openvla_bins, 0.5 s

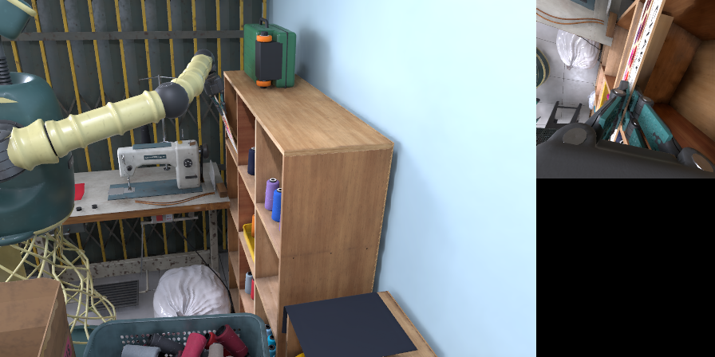R -202 -302 1951, 28 83 48, 93 -36 9, 3. Base. Camera 1108, 2 -91 -42

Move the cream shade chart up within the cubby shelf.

128 129 129 128 128 129 99 128 128 128
